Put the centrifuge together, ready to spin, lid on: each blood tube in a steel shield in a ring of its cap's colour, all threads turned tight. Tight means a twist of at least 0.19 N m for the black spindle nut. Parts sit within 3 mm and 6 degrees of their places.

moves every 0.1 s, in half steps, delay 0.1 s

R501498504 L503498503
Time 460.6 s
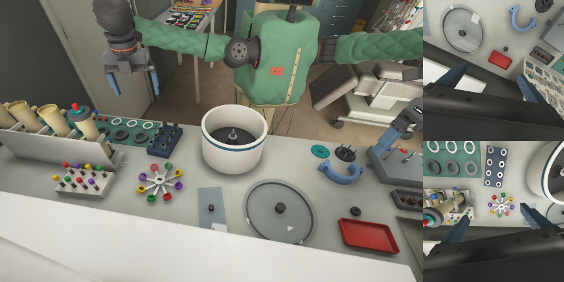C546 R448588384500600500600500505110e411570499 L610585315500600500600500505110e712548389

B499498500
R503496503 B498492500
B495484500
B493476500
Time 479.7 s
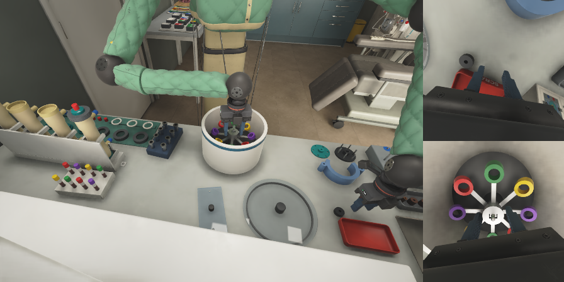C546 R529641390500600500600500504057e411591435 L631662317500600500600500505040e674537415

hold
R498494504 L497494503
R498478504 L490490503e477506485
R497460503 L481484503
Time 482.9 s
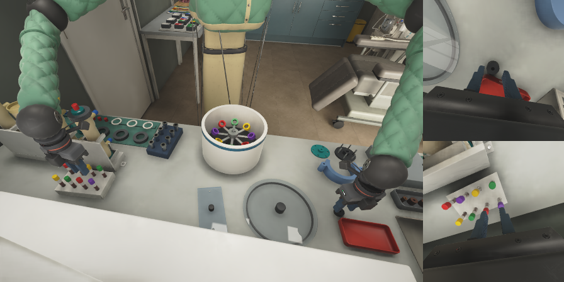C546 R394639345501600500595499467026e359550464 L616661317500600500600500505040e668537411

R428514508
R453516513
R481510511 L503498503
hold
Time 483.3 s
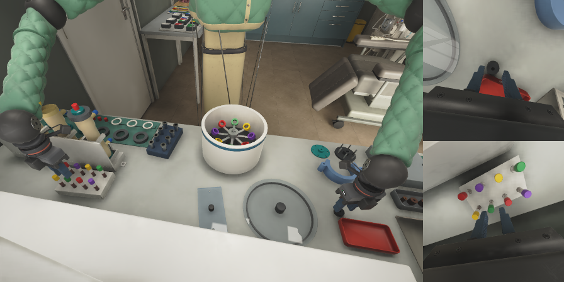C546 R380643347501600500594499465026e358549466 L616661317500600500600500505040e668537411

R501496502
hold
L500500503
L498510501
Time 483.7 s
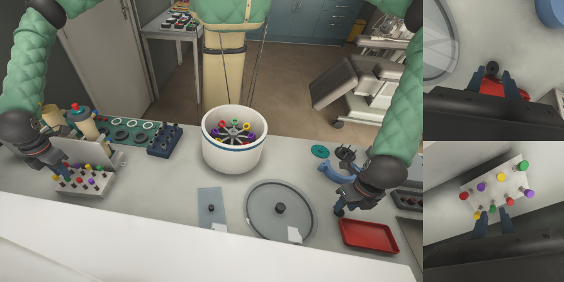C546 R379643347501600500594499465026e357549467 L616662317500600500600500505040e668537411

L498522501
L498528501
L501526502
L503516500e468520487
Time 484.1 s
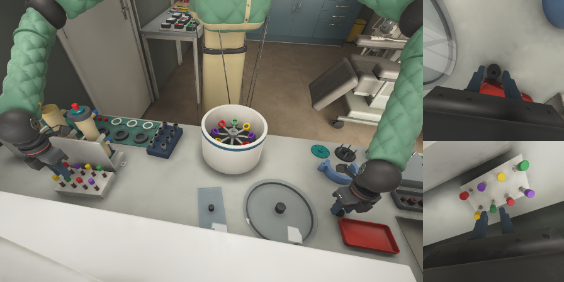C546 R379643347501600500594499465026e357549467 L615667316500600500600500505040e665541410

L503508503
L501500502
hold
L501496502500500500460
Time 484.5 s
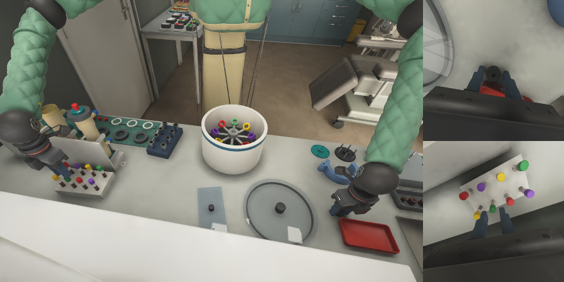C546 R379643347501600500594499465026e357549467 L615669316500600500600500505040e664541410

hold
hold
hold
L501496502
L501484502
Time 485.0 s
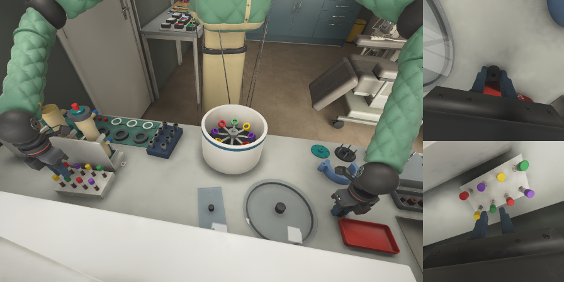C546 R379643347501600500594499465026e357549467 L615668316500600500600500505028e664541410

L500470506
L487450516
L470438530
L451428544e510460494
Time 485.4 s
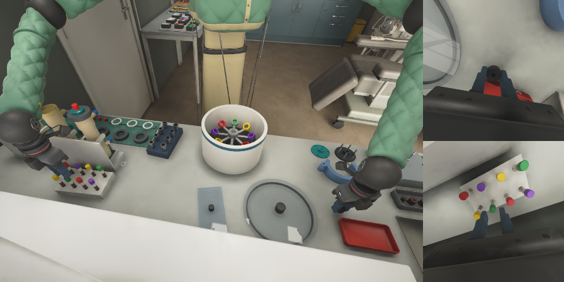C546 R380643346501600500594499465026e357549467 L613662318500600500600500505028e667537410

L439426554
L432426559
L431430564
L429432565e494470490
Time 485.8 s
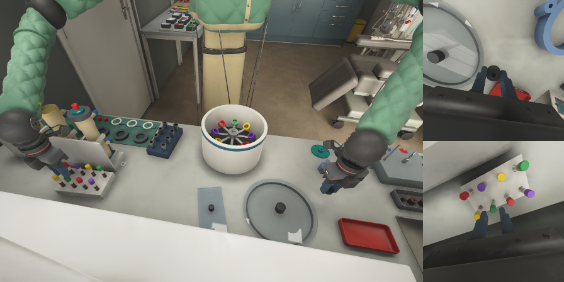C546 R379643347501600500594499465026e357549467 L600647329500600500600500505028e673527411

Re514518488 L428434566e491468489
L426436567e484474484
L424442569e486478486
L423448570
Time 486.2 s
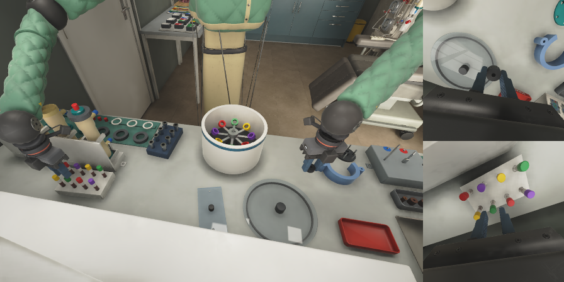C546 R380643347501600500594499465026e358550467 L585634342500600500600500505028e674519411

L417456575
L418462574
L418464574e458492472
L415464576
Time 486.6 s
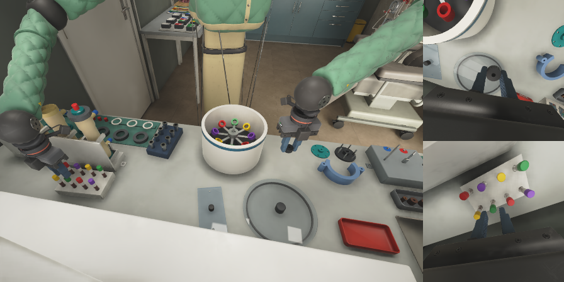C546 R379643347501600500594499465026e358550467 L566625359500600500600500505028e670515407

L416466574500500500500
L417480575
L415496576e439518468
L417514578e429524465
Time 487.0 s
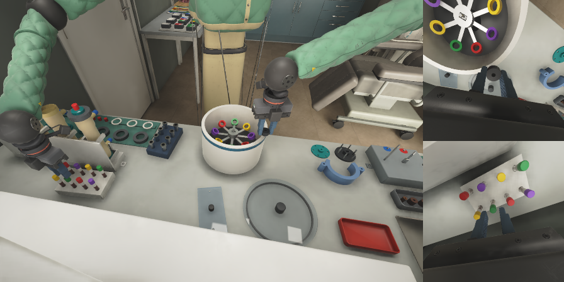C546 R379643347501600500594499465026e358550467 L548621374501600500600499505028e661515402

L418526574
L423532570
L432528562
L454524544
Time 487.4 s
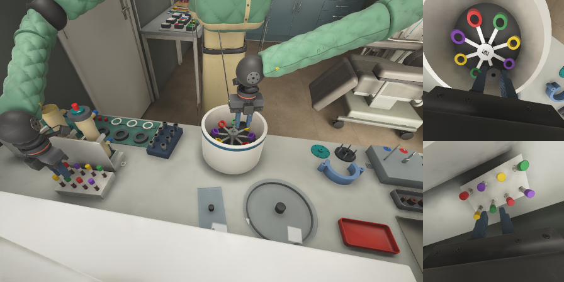C546 R379643346501600500594499465026e358550467 L532627387501600500600499506028e648522397

L475520529
L493510511e479510494
hold
L501498502
